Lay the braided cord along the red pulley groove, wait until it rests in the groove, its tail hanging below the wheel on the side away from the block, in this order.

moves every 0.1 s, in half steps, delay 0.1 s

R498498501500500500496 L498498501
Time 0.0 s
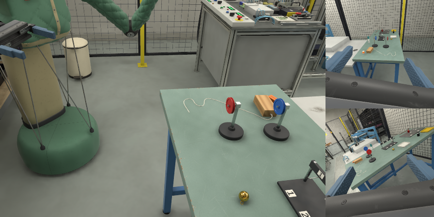C535 R421569422593507464464513408110e248580414 L525551587530507405408529473110e453644697

R511502502501502502500
R532512506503504505490
R553522509504504509500
R572530513504506514500
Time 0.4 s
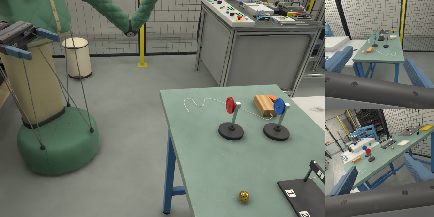C535 R424570422592509463462513408100e253586413 L525551587530507405408529473110e453644697

R584534515505506516493
R495506496501500502500
R500500496 L496494500
R498498497
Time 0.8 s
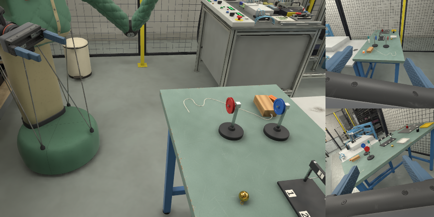C535 R429572423592513462461513409093e259591412 L525551588530507405408529473110e453644697

L497496495
R496500498500500500500
R497498499
Re504490495
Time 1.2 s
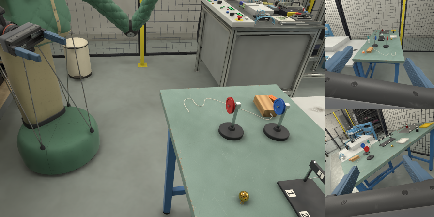C535 R429573423592513462460512409093e260591412 L525551587530507405408529473110e453644697

Re503480493
Re500478493
R497496502
hold
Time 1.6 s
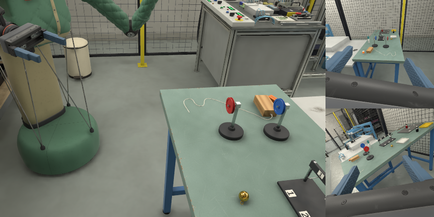C535 R429573422592513462460513409093e259588411 L525551587530507405408529473110e453644697

hold
hold
E497500
E482500
E455500
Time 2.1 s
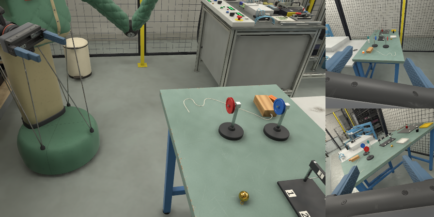C535 R429572422592513462460513409093e259587411 L525551587530507405408529473110e453644697

E422501
E390501
E366501
E353501
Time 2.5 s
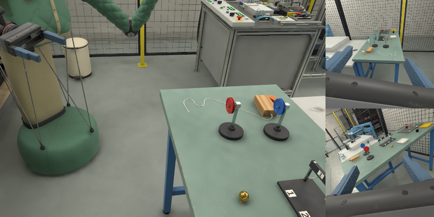C535 R429572422592513462460513409093e259587411 L525551587530507405408529473110e453644697

E351501
E360501
E381501
R498496502 E413501
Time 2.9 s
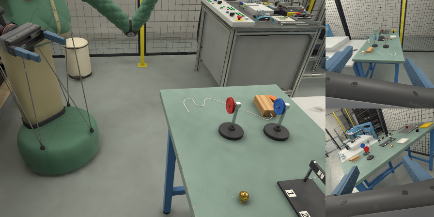C535 R429572422592513462460513409093e259587411 L525551587530507405408529473110e453644697

E449501
hold
hold
hold
